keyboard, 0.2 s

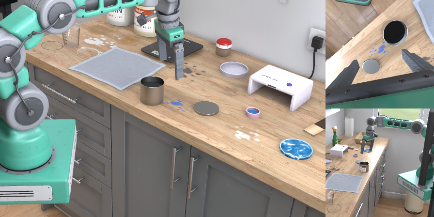R 54 708 1426, 10 99 10, -42 -5 91, 110. Camera 1775, 2 52 85, 100 -4 0

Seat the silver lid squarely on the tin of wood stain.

> d44 f16 s2 q3 l2
